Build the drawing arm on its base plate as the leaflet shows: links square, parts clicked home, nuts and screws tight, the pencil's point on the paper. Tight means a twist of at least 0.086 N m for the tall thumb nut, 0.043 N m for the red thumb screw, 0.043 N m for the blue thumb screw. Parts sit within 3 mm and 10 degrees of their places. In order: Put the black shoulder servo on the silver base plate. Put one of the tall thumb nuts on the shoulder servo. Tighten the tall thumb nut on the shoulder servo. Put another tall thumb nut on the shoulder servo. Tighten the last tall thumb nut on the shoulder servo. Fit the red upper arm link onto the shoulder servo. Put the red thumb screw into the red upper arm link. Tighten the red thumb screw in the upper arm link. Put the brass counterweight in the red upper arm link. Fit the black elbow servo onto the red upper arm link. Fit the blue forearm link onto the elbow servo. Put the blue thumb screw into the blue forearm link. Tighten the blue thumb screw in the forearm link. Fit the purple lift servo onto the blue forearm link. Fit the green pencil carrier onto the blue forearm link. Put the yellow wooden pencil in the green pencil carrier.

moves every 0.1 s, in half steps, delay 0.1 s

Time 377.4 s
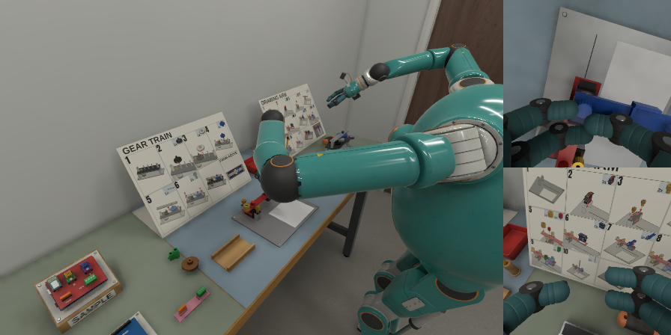C531 R587589536427564526533499594030t500476629i512523631m488523631e703539525 L515625432500600500589500454000t500506628i512485630m488499629e516570357

L500500503500534500500m500507496
L502500504500534500500t500490494i500511495m500507496
Lt500491494m500508496
Li500511495
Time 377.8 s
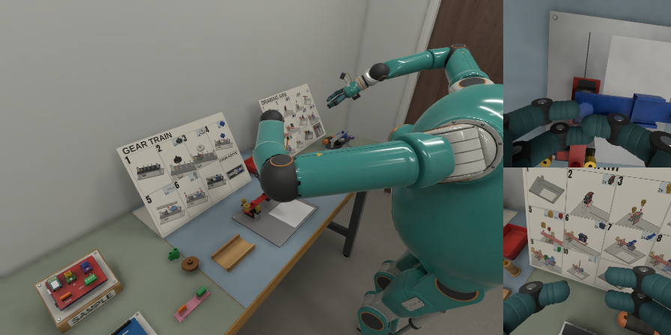C531 R586589536428564526533499594030t500476629i512523631m488523631e703539525 L515625432500600500579500439000t500504627i512486630m488499628e516569357

hold
Lt500491494
L506500502500514500500
L506500502500536500500
L507500504501534498500
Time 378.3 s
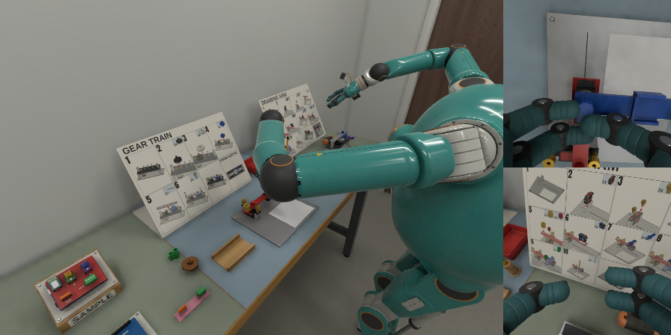C531 R587589536428564526533499594030t500476629i512523631m488523631e703539525 L514625432500600500574500432000t500503627i512486630m488499629e516569357

L507500504500518497500m500509495
hold
L509500502500502500500
hold
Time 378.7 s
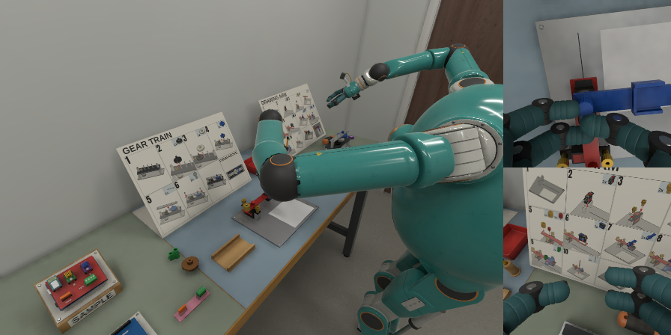C531 R586589536428564526533499594030t500476629i512523631m488523631e703539525 L514625432500600500565499424000t500503627i512486630m488500629e516569357

L502500501500500500500
hold
Li500511494
L506500500t500491494i500510495
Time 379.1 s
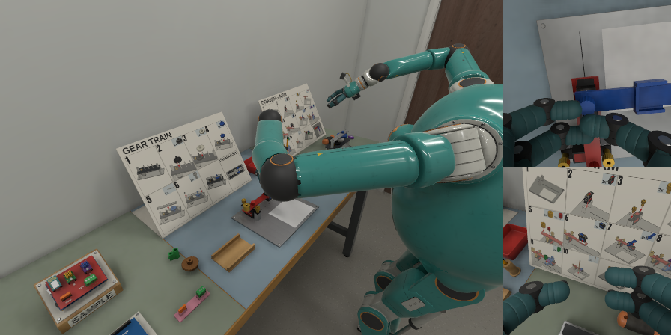C531 R587589536428564526533499594030t500476629i512523631m488523631e703539525 L514625432500600500565500424000t500502627i512488630m488500629e516569357

hold
L500500500
hold
Li500510495m500510495
Lm500509495
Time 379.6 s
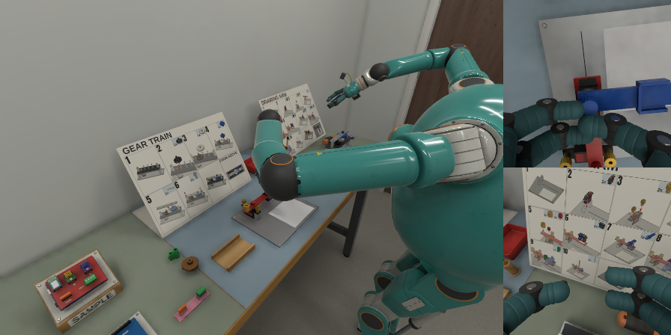C531 R587589536428564526533499594030t500476629i512523631m488523631e703539525 L513625432500600500565500424000t500501626i512490630m488500629e516569358

hold
Lt500496496i500507496m500505496
Lt500506500i500501498m500495499
Lt500516502i500495500m500485501
Lt500518503i500494501m500483502
Lt500515503i500494501
Lt500507501
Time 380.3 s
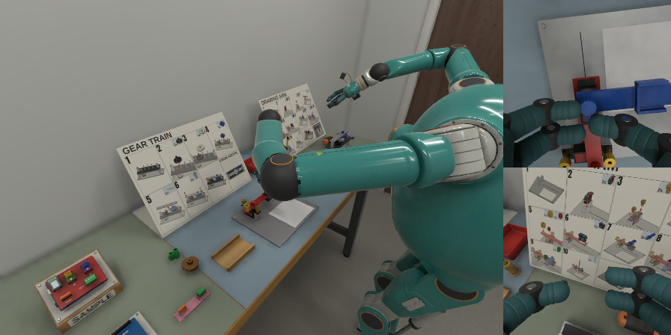C531 R587589536427564526533499594030t500476629i512523631m488523631e703539525 L514625432500600500565500424009t500513628i512486630m488489630e516569357

L500500500t500502500i500499500m500498500
Lt500499500
hold
Lt500499501m500501500
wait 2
L507500501t500495500i500505500m500505500
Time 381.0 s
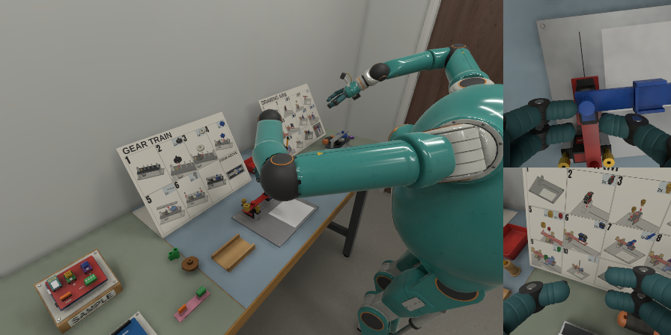C531 R587589536427564526533499594030t500476629i512523631m488523631e703539525 L514625432500600500565500424019t500519630i512483631m488483631e516569357

L513500501
L508500499500502500500i500505500m500505500
Lt500496500i500500499m500505500
L503502500m500505500
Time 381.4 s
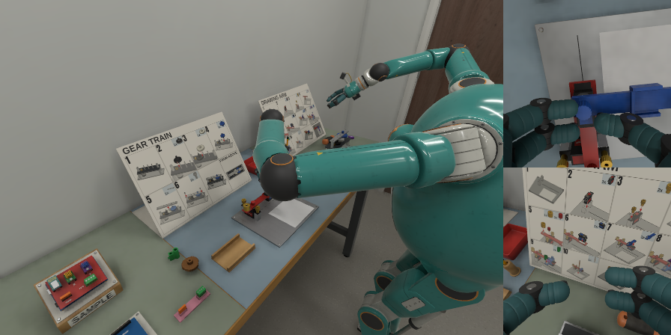C531 R587589536428564526533499594030t500476629i512523631m488523631e703539525 L515625432500600500564500424011t500514629i512484632m488488631e516569357

Lt500497500m500505500
Lt500496500m500505500
Lt500496500m500505500
Lt500496500
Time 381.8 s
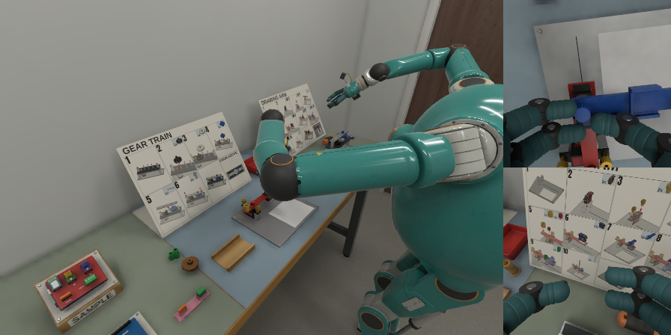C531 R587589536428564526533499594030t500476629i512523631m488523631e703539525 L515625432500600500564500423006t500511630i512483631m488493631e516569358

Lt500496500
Lt500499499i500503499m500501499
Lt500497496i500506497m500504497
L500500500500504500500t500494494i500509496m500506496
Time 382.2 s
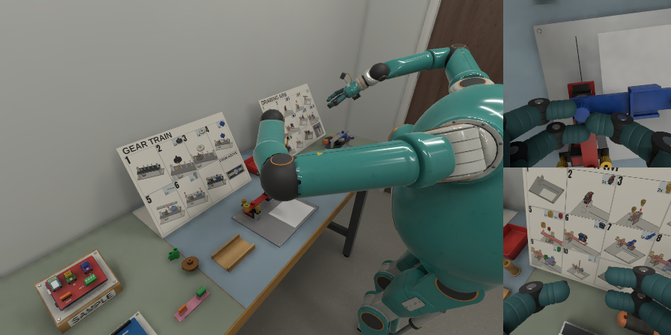C531 R587589536427564526533499594030t500476629i512523631m488523631e703539525 L515625432500600500564500423001t500507630i512483631m488496630e516569358

L499500502500522500500t500493494m500506496
L499498502500536500500t500492495i500510496m500506497
L499498502500528500500t500495497i500507497m500502499
hold
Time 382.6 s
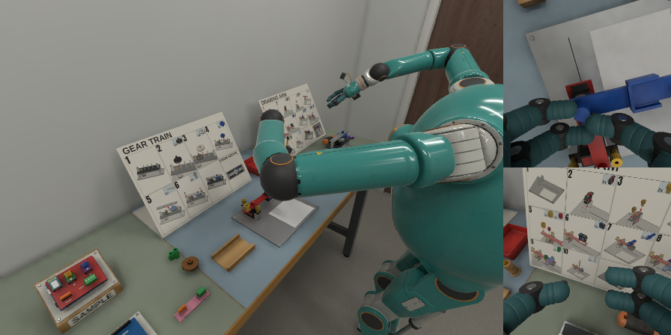C531 R587589536428564526533499594030t500476629i512523631m488523631e703539525 L515625432500600500550500414000t500507629i512484631m488500628e516569358

Lt500494496i500508496m500503498
Lt500493496i500509496m500504498
L502500501500502500500t500491494i500511495m500506497
L502500501500514500500t500490493i500512494m500506496
L502500501500524500500t500489493m500506496
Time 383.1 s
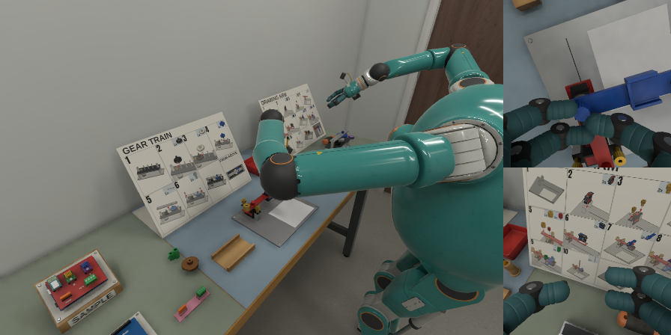C531 R587589536427564526533499594030t500476629i512523631m488523631e703539525 L515625432500600499548499412000t500507629i512484631m488500629e516569358

L502500501500518500500i500514494m500506496
Li500514493
hold
Lm500507496
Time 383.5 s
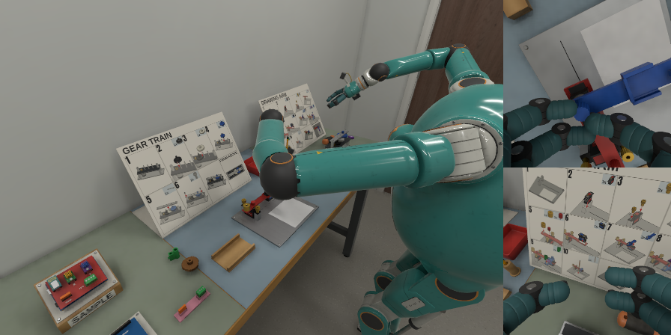C531 R587589536428564526533499594030t500476629i512523631m488523631e703539525 L515625432500600499538499407000t500507629i512484631m488501628e516569358

L502500501500504500500
L502500501500514500500
L502500501500524500500
L503500503500518500500
hold
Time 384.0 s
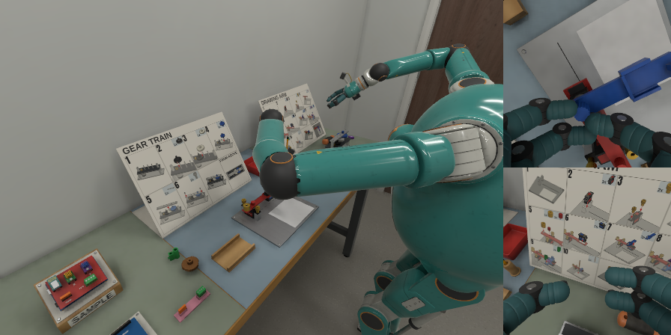C531 R587589536428564526533499594030t500476629i512523631m488523631e703539525 L515625433500600499529499404000t500507629i512484631m488501629e516569358

hold
L500500500500500500500
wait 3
Lt500490494i500513494m500505497
Lt500496498i500506498m500502499
Lt500501500i500499500m500499500
Lt500502500i500498500m500498500
Lt500504500i500496500m500497500
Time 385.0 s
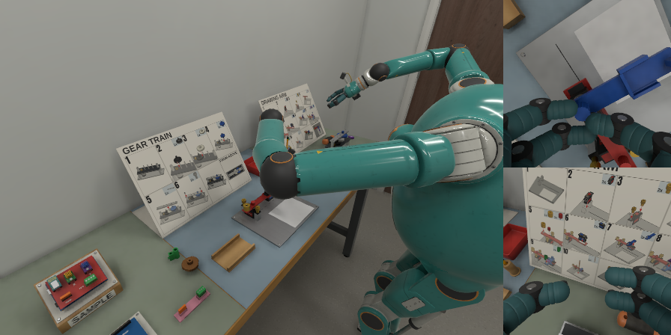C531 R587589536427564526533499594030t500476629i512523631m488523631e703539525 L514625433500600499527499404000t500508629i512483632m488500629e516569358

Lt500504500i500496500m500496500
Lt500508500i500493499m500486500
L500500500i500497499m500486501
Lt500505500i500501499
